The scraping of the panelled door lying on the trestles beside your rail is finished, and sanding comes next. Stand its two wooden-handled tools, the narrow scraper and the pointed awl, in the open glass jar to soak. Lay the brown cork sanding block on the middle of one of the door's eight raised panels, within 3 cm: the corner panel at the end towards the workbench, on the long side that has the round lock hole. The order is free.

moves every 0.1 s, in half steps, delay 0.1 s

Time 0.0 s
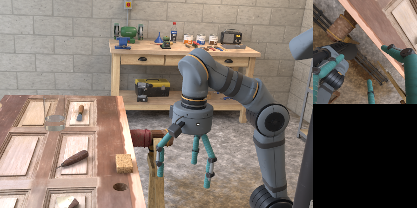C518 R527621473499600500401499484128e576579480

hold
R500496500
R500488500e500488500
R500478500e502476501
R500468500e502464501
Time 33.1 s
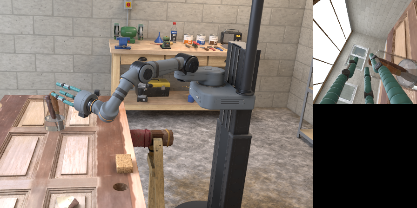C518 R393627667415487551538553576044e489597658

R554432466
R567432461498500499540
R573450446495498491540
R575476436490498480540e560434473
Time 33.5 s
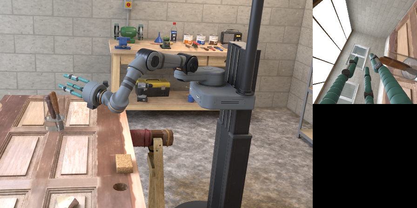C518 R404615660414490550538554576045e494584655

R575506427484498468540e562442477
R574530425481496462540
R571542421478494458540
R570544418477494456536
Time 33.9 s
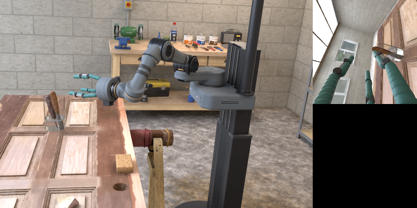C518 R422619642414521546549551570081e510569649

R569542420477494456500
R571542421477492456500
R571542421477492456500
R571542421477492456500
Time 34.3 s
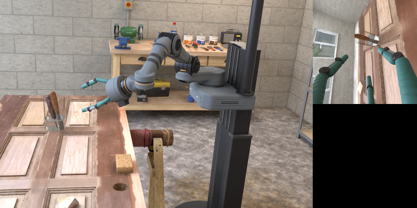C518 R438628625424554535561544565108e517563647

R571542421476492457500
R571542421476492457500
R571540421479492456500
R571540421479492456500
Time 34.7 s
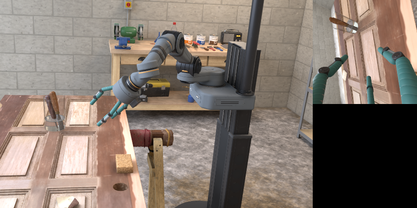C518 R453637608443580521570534563108e520562644

R571540421477494456500
R573540422477494456500
R573540422477492456500
R570542423476492457500
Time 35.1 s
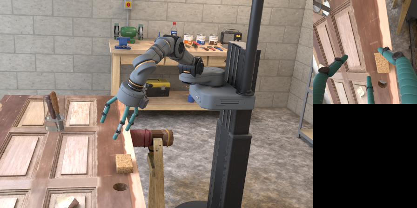C518 R468644593467594507575522562108e519565640

R555552436482494465500
R536562453486496473500
R517558473492498485500
R502544492
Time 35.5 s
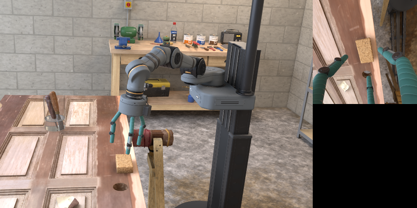C518 R479657580490599494576511564108e515578635

R496526500
R496512503
R497504501
hold
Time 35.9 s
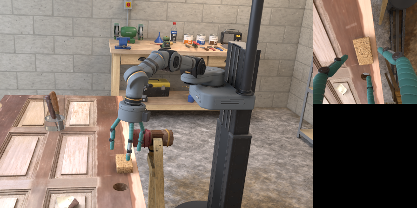C518 R478660580491599493576512563108e515579635

hold
R499520493
R497540488498502499500
R496548489
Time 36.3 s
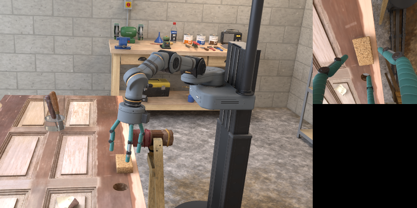C518 R478664578491599493577511563108e514583634

R496542494
R497534496
R496528498
R496516498
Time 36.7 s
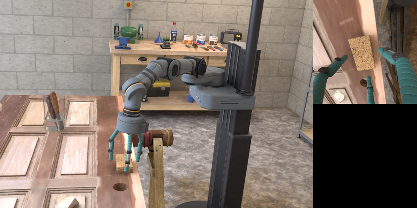C518 R477672578491599493577512563108e514589633

hold
hold
R500498500500500500460
R500500500500500500460
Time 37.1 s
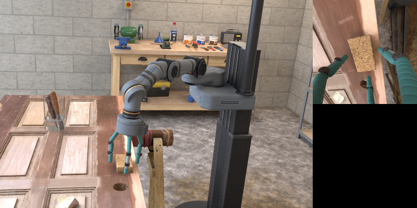C518 R477673577491599493577512563108e514589633

R500502500500500500460
R500500500500500500460
R500500500500500500465
R500500500
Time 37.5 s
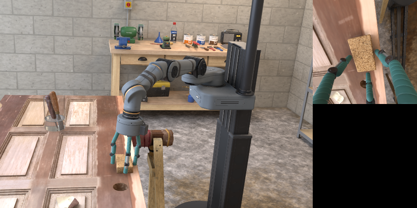C518 R477673577491599493577512563077e514589633

hold
hold
R500496500
R504472502
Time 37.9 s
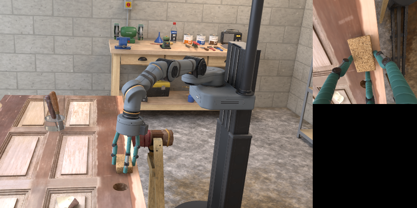C518 R477673577491599493577512563074e514589633

R507446503
R511426505
R516420503
R515430501
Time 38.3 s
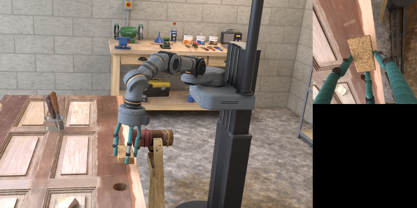C518 R479658578491599492577512563074e515579634

R513450502
R506474501
hold
hold
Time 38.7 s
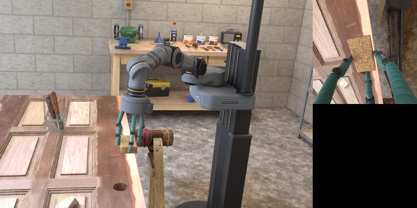C518 R481651578491599493577512563074e517576635

hold
R486502529
R471502559e472460553
R457502586e463452573
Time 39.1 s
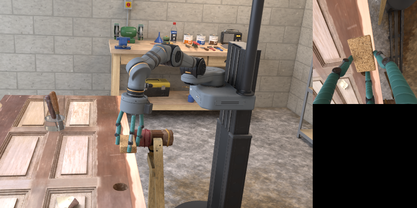C518 R479652582490599493577512563074e516574636

R452502599e461454577
R452502599e464460580
R455504598
R452504599
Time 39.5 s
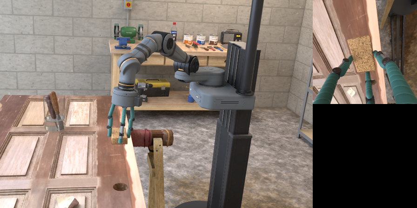C518 R469653602490599492577513563074e508564653

R451504601
R452504599
R452504599
R452504599
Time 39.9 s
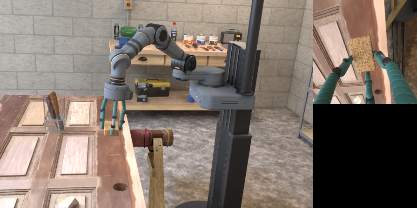C518 R458654623491599492577512563074e502558668

R451504598
R451504598
R451504598
R451504598502500501500
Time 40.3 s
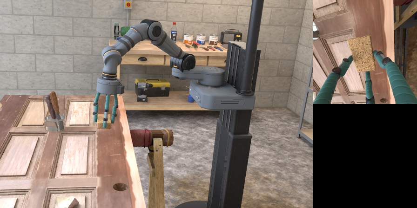C518 R447655645491599492577512563074e496555682

R451504598
R452504599
R452506599
R451506598
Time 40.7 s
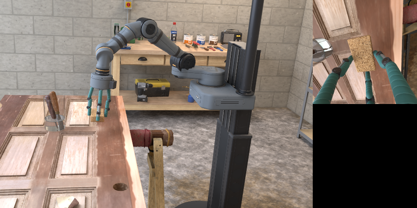C518 R435656669490599493577512563074e489555698

R451504596
R451504598
R451504598
R451504598
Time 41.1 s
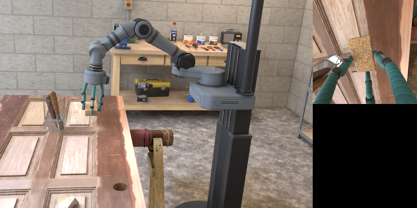C518 R425657690491599493577511563074e483559711

R451504598
R451504598
R451506598
R451506598
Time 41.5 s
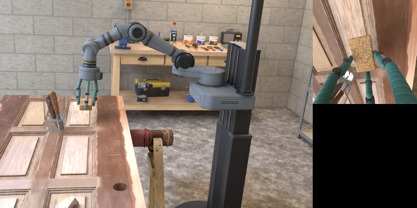C518 R414658711491599493577511563074e476566722

R450508594
R458524578
R470542557
R483554530
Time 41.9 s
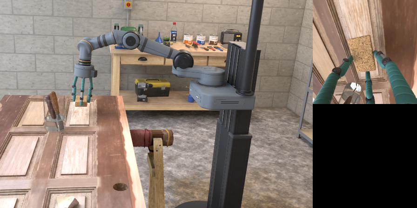C518 R406662727491599493577511563074e471576730

R491554509
R497544501
R498530499
R500518500
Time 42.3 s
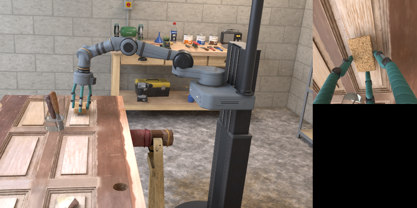C518 R405672730490599494577511563074e469585732

R500508500500500500523
R500502500
hold
hold
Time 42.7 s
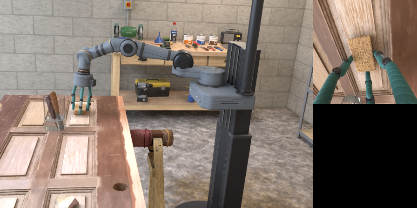C518 R405674730490599494577511563074e469586732

hold
hold
hold
hold
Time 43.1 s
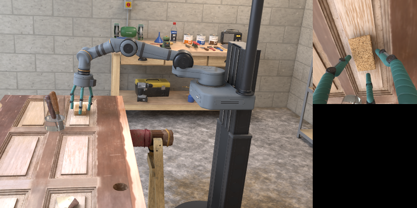C518 R405674730490599494577511563097e469586732

hold
hold
R504470502498502499531
R507438503
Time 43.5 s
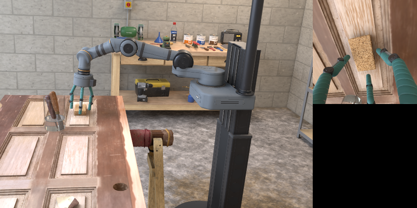C518 R405673730491599494577511563097e469586732

R519414507
R533406505
R542410505
R547424505498500499500
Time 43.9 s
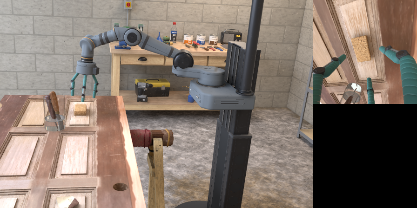C518 R411653731490599493577512562127e476567734

R539444503
R528460502
R516480499
hold
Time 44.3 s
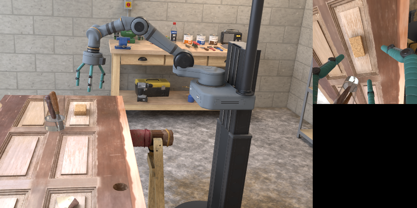C518 R417643732490599493577513562128e482557735

hold
hold
hold
hold
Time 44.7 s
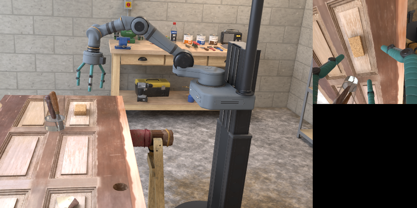C518 R417643732490599493577512562128e482558735

hold
hold
hold
hold
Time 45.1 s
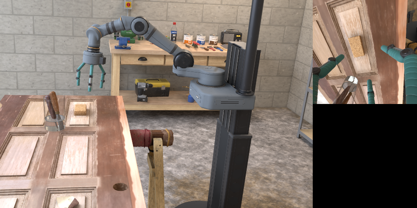C518 R417643732490599493577512562128e482558735

hold
hold
hold
hold
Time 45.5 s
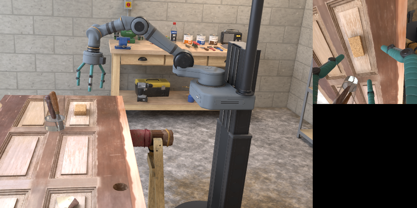C518 R417643731490599493577512562128e482558735

hold
hold
hold
hold
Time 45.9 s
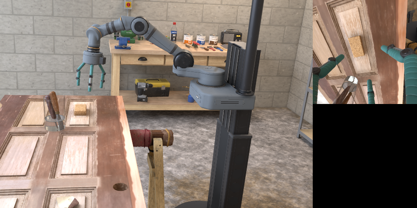C518 R417643732490599493577512562128e482558735

done
